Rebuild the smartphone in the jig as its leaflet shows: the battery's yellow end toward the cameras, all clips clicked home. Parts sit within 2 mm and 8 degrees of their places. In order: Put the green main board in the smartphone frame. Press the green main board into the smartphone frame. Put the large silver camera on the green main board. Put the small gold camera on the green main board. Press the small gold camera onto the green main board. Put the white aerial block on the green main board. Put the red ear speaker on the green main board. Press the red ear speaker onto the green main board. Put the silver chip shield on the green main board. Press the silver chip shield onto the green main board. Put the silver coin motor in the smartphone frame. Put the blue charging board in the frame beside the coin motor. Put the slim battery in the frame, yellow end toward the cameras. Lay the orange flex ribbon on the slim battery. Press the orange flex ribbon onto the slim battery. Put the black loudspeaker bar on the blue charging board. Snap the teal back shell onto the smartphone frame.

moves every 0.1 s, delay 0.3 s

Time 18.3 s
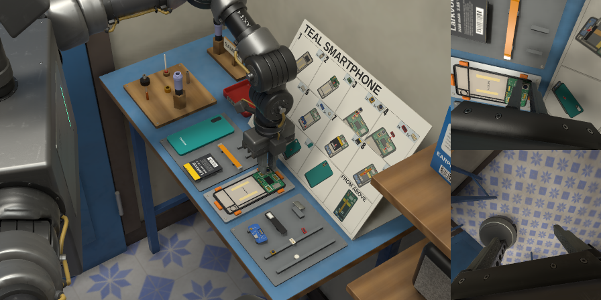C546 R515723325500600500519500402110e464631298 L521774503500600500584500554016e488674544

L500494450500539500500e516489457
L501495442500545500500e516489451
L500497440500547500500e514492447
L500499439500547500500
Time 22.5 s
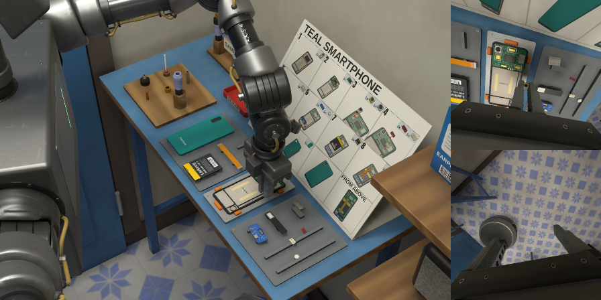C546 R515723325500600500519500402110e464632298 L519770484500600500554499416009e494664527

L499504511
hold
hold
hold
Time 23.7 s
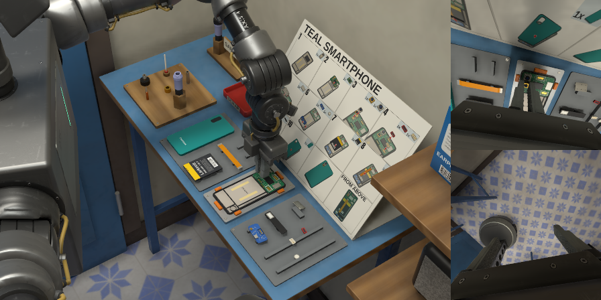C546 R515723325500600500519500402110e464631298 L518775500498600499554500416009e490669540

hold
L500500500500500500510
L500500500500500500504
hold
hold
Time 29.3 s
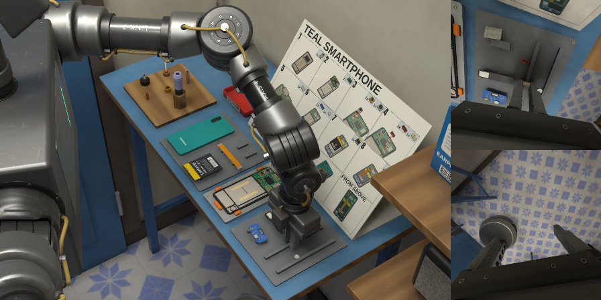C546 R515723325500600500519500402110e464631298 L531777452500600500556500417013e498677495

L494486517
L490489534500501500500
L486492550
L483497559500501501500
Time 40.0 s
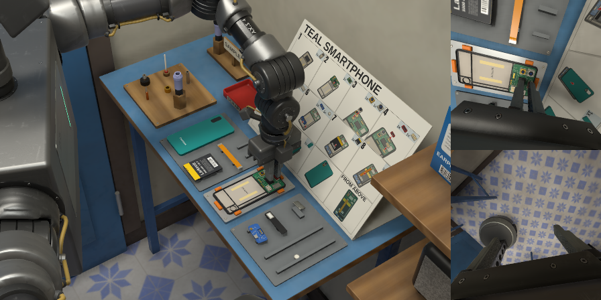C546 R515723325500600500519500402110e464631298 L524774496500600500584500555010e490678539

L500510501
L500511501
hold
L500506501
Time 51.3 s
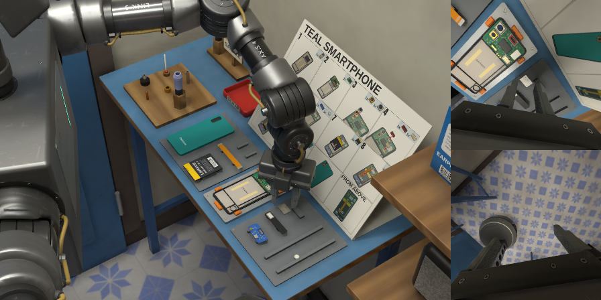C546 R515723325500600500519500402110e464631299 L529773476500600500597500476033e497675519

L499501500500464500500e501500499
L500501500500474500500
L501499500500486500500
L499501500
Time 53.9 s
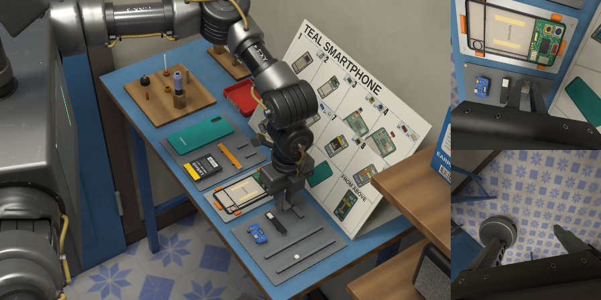C546 R515723325500600500519500402110e464631299 L529774477500600500585500553018e496679522

L486507535502500498500
L491507522501500499500
L496504510
hold
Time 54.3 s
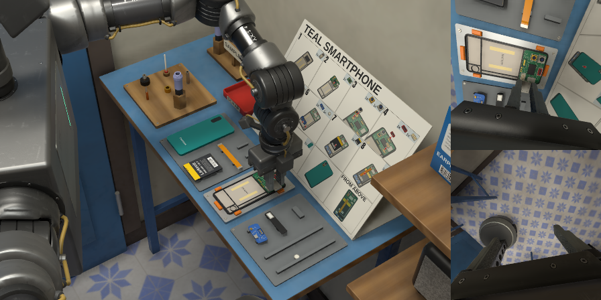C546 R515723326500600500519500402110e464631298 L524772490504600502584495554018e492677535

L500500500
hold
hold
L500502500499500499500e500497501
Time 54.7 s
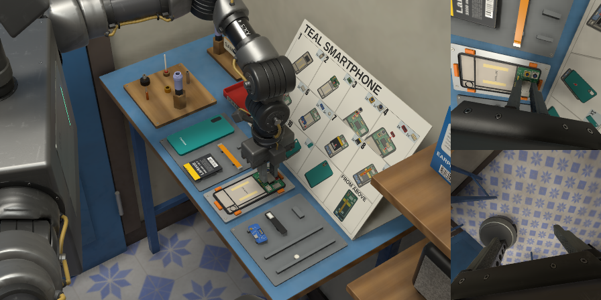C546 R515723325500600500519500402110e464631298 L521774496505600503584494554018e490678540

L500503500499500498500e499500503
L500503500499500498500e499501503
L500503500499500499500
hold
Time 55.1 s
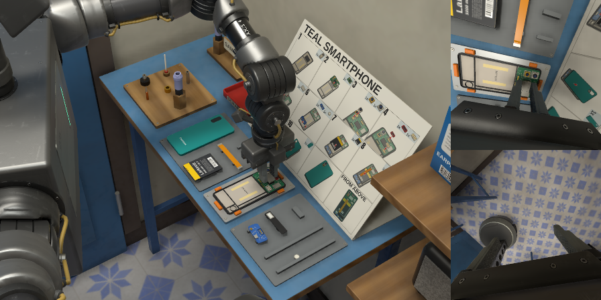C546 R515723326500600500519500402110e464631299 L521774496505600503584494554018e490678540

L500502500
hold
hold
hold
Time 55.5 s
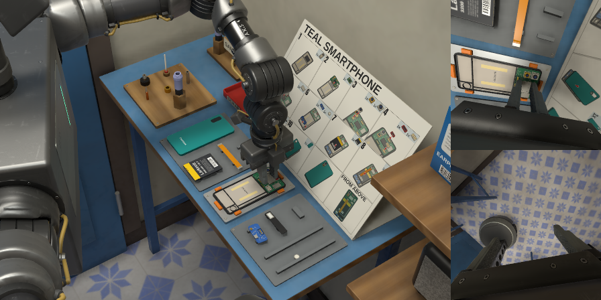C546 R515723326500600500519500402110e464631298 L522775496507600502584493554018e490679541

L500500500500500500510
L500500500500500500503
L500498500
L499496499
L497494497499500502500
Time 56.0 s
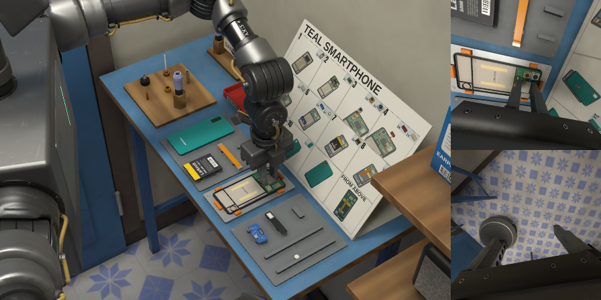C546 R515723325500600500519500402110e464631298 L522776496507600502584493554025e490679541

L491496492499500506500
L490500491499500507500
L494503494
L499506499
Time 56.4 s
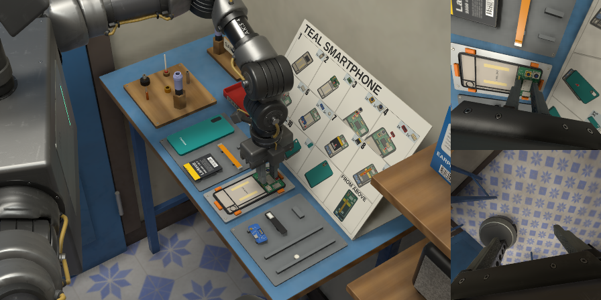C546 R515723325500600500519500402110e464631298 L521774495505600501584495554021e490678541

L500508501
L499509501
L499511501
L499512501
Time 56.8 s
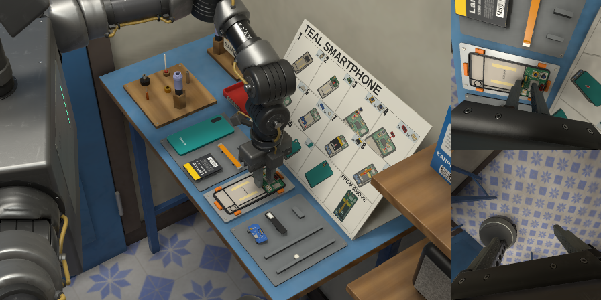C546 R515723325500600500519500402110e464631298 L519775493500600500584500554020e490679539

L499512501
L499507501
L499498501
L499494501
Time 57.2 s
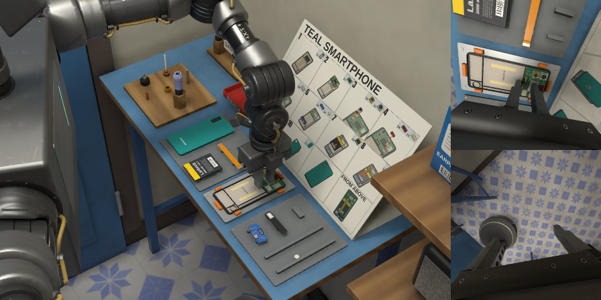C546 R515723325500600500519500402110e464631298 L519776493501600501584498554020e490680539

L500494501
L499496500
hold
hold
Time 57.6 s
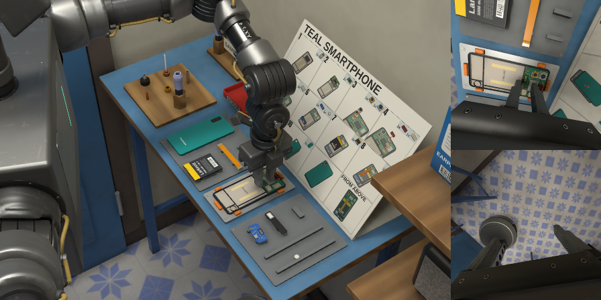C546 R516723326500600500519500402110e464631298 L519775493500600500584500554021e490679539

L501494500500500500497
L501489499
L503487489
L506489476
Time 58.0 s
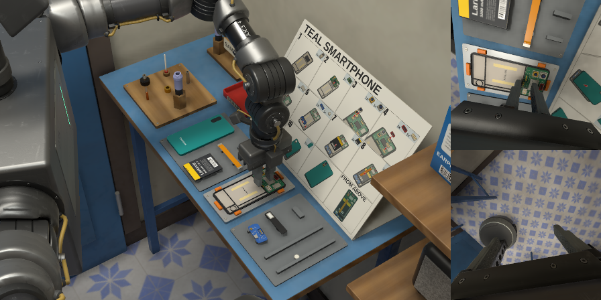C546 R515723325500600500519500402110e464631298 L519774493500600500584500554021e490678540

L512492459e514495463
L517495448e516497450
L519499439e516502440
L519501437e513505436
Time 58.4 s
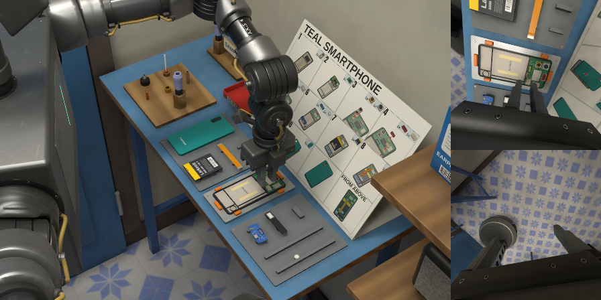C546 R515723326500600500519500402110e464631298 L520769487500600500584500554018e492676536

L517506438e508509434
L517509442e503511434
L514512453e499513444
L511511465e496509457
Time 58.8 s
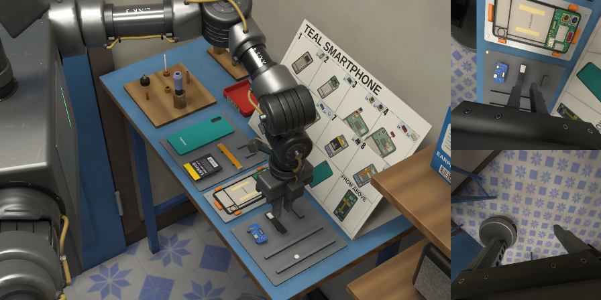C546 R515723325500600500519500402110e464631299 L528769463500600500584500554018e498676514

L505509482
hold
L501500501
L500500501
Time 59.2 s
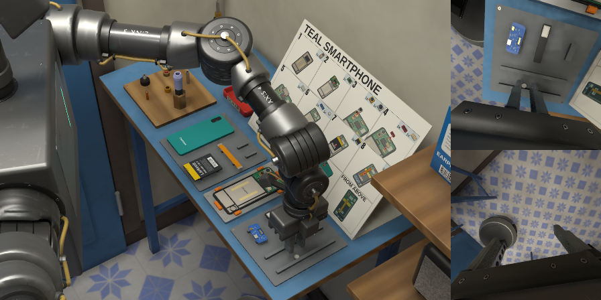C546 R515723325500600500519500402110e464631299 L533773446499600501584500554018e498681491

hold
L500503500
L500509500
L500512501
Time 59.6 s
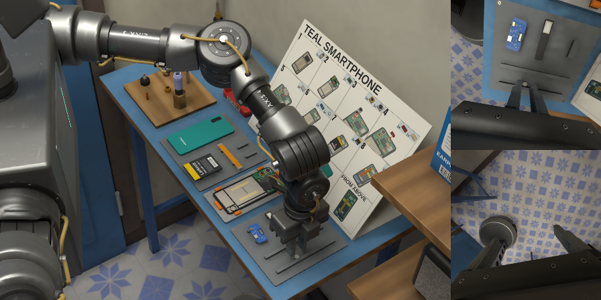C546 R515723326500600500519500402110e464631299 L533773445500600500584500554018e498681489

L500510501
L500506501
L499503500
L500501500
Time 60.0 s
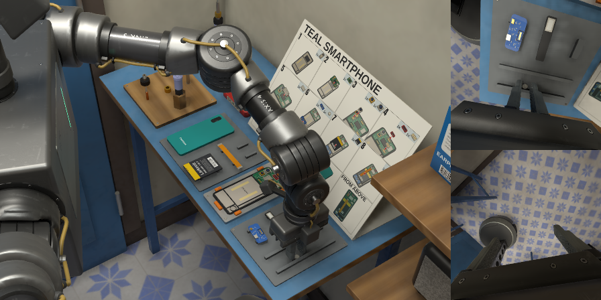C546 R515723325500600500519500402110e464632299 L534777445500600500584500554018e497683488

L500501500
hold
hold
hold
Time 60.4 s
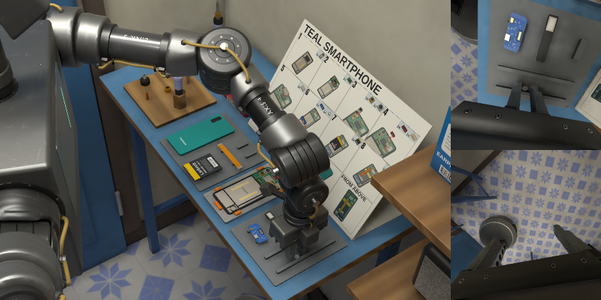C546 R515723325500600500519500402110e464632299 L533778445500600500584500554018e497684488

L500499500500500500491
hold
hold
hold
L500495500
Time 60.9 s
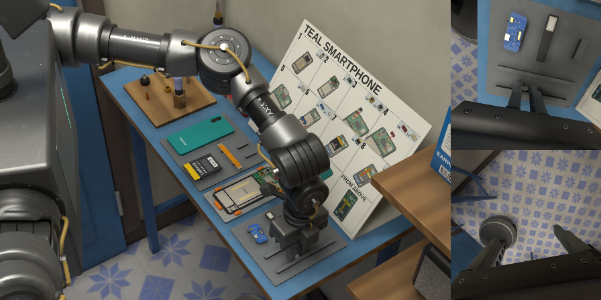C546 R515723325500600500519500402110e464632299 L533778445500600500584500554011e497684488

L500485500
L496480504
L488482511
L478487521
L468491532e502482547
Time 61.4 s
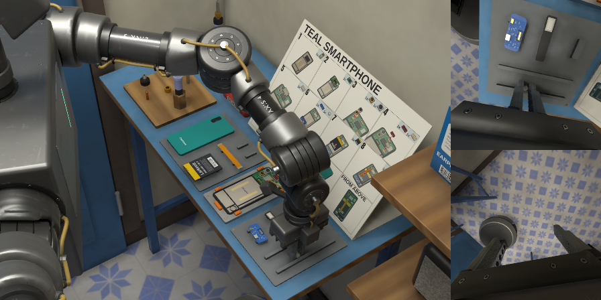C546 R515723325500600500519500402110e464632299 L534776445500600500584500554011e497683488

L461495539e500483554
L457498542e497489555
L456504541e494501551
L457508540e492504546
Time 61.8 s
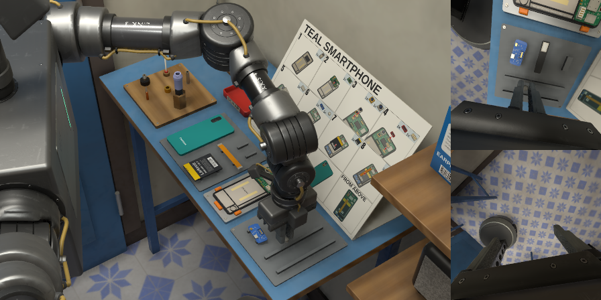C546 R515723325500600500519500402110e464632299 L526770452501600500584499554011e498677501

L462513535e492508538
L471513528
L481511517
L491506507
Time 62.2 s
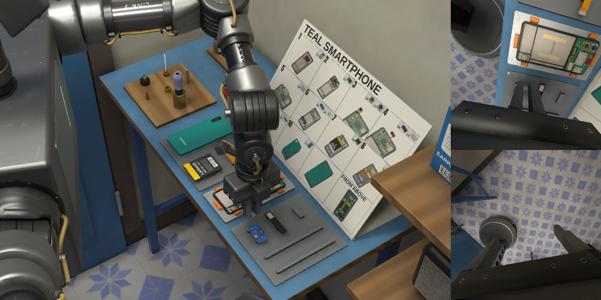C546 R515723325500600500519500402110e464631298 L509771468501600500584499554011e496675522

hold
L500500500
hold
hold
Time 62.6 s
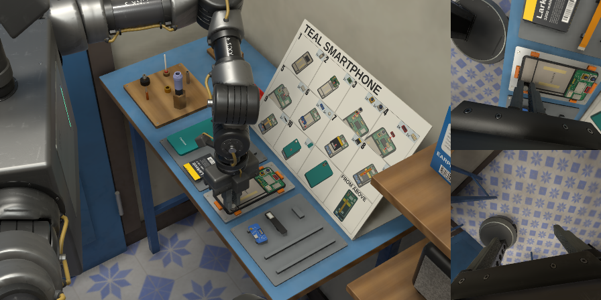C546 R515723326500600500519500402110e464631299 L500775476500600500584500554011e494678530

hold
L500501500498500499500
L501502500497500498500
L500503500497500498500
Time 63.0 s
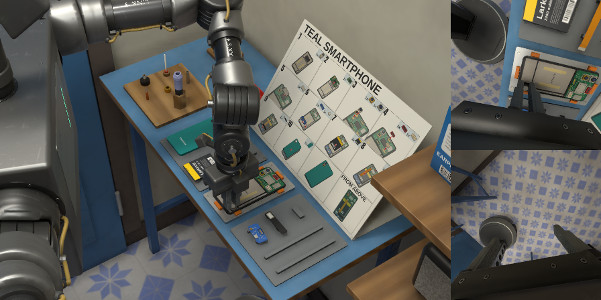C546 R515723325500600500519500402110e464631299 L500775476500600500584500554011e494678530

L500502500498500499500
hold
L500501500499500500500
hold
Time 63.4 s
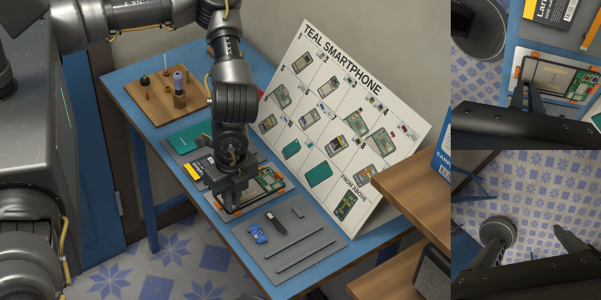C546 R515723325500600500519500402110e464631299 L500776476502600497584500554011e493679532

hold
hold
L500500500500500500519
hold
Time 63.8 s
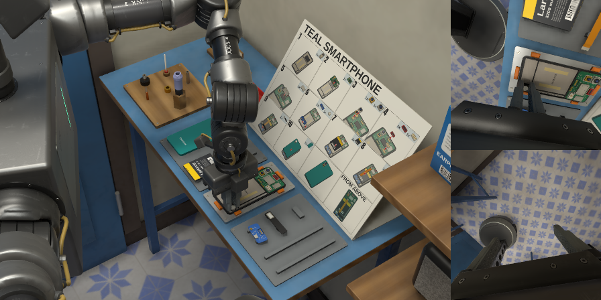C546 R515723325500600500519500402110e464631299 L500776476502600496584500554011e493680533

hold
hold
hold
hold
hold
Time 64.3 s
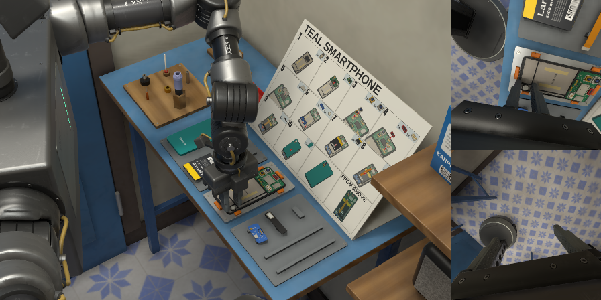C546 R515723325500600500519500402110e464631299 L500776476502600496584500554028e493680533

hold
L500496500
L500490500
L503487495500501500500
L509488487501502500500
L518493476502504501500
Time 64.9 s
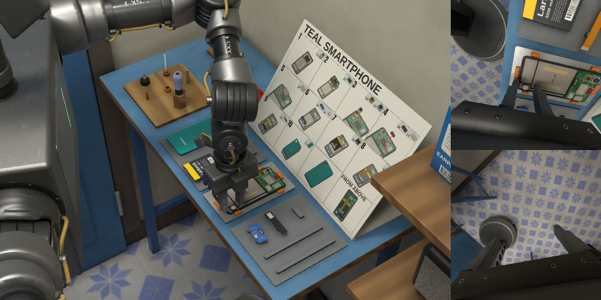C546 R515723325500600500519500402110e464631299 L501775476502600496584500554030e493680533

L528497464503506501500
L530501460502507501500e511497451
L525505466502506501500
L515506480501504500500
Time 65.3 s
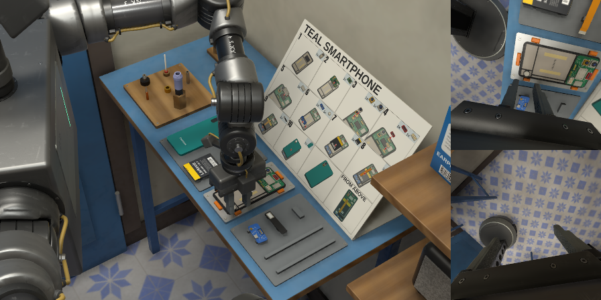C546 R515723326500600500519500402110e464631299 L505771470501600498586500551030e495677528

L506504492
hold
L500500501
hold
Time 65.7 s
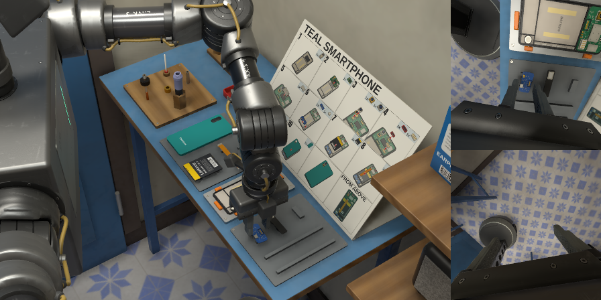C546 R515723325500600500519500402110e464631298 L514773458500600500590500544030e498677511

hold
L500504500
L500508501
L500509501
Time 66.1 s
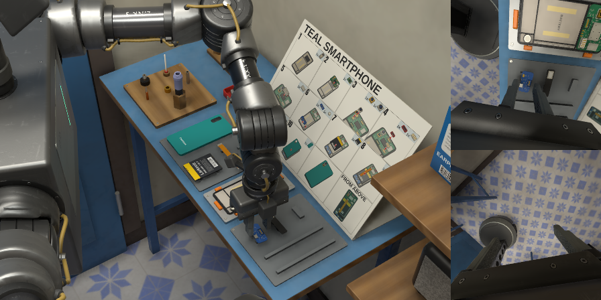C546 R515723325500600500519500402110e464631298 L514773458500600500590500544030e498677510

L500506500
L499504499
L499503500
hold
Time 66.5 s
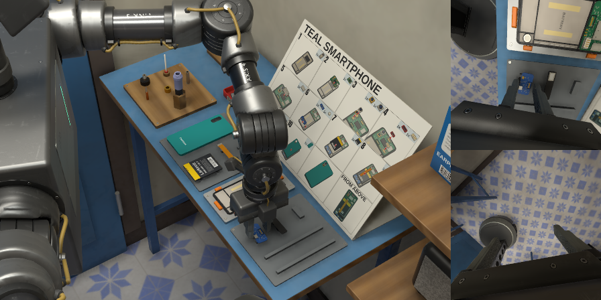C546 R515723326500600500519500402110e464631298 L514776458500600500590500544030e498679510

hold
L500500500
hold
hold
L500500500500500500490
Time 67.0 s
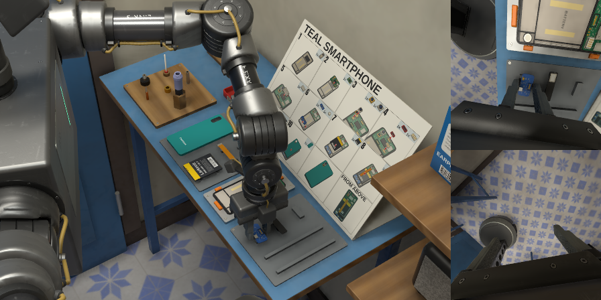C546 R515723325500600500519500402110e464631298 L514777458500600500590500544030e498680510

hold
hold
hold
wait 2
L499496500500500500496
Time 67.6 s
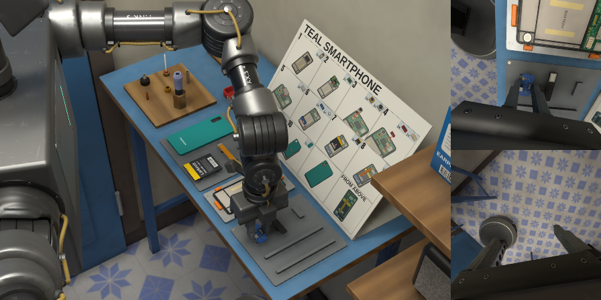C546 R515723325500600500519500402110e464631298 L514777458500600500590500544024e498680510

L499490500
L497486504500499500500
L492486512500498500500
L484489522500497500500
L476493533500496501500
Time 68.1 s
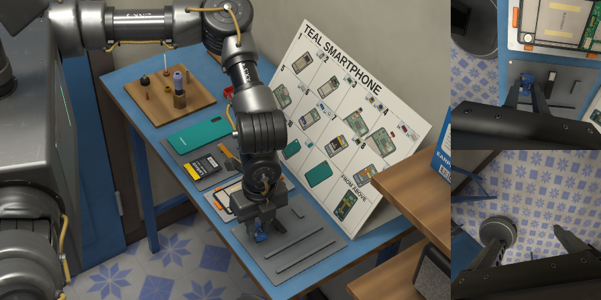C546 R515723325500600500519500402110e464631298 L514774458500600500590500544024e498679510

Re500500501 L470499540500495501500e492497540
L469504542500495501500
L472509536500495500500
L478512528500496500500
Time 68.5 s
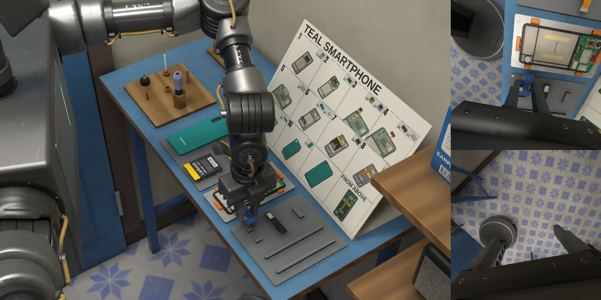C546 R515723325500600500519500402110e464631298 L507771468500600500588500548024e497676519

L486511517
L494505508
L499501502
hold
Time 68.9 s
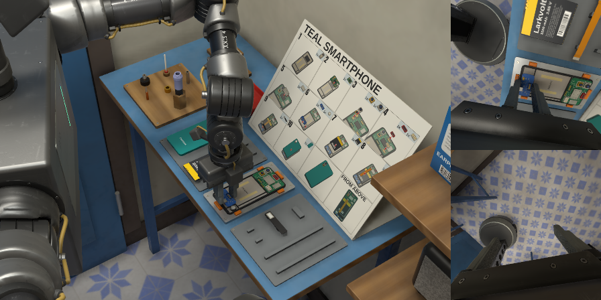C546 R515723326500600500519500402110e464631299 L497774481500600499584500554024e492678534

hold
L500501500
L500502499
L500502499
L500502499
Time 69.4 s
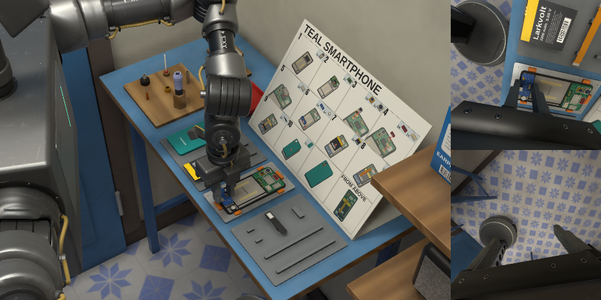C546 R515723325500600500519500402110e464631299 L496775482500600500584500554024e492679536

L500502500
hold
hold
hold
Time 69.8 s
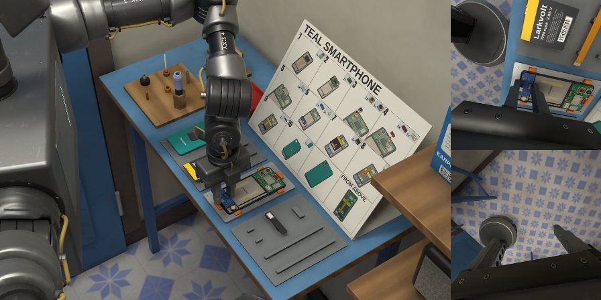C546 R515723325500600500519500402110e464631299 L496776482500600500584500554024e492679536

L500500500499500500540
L500500500499500500540
L500500500500500500540
L500500500500500500540
L500500500500500500539
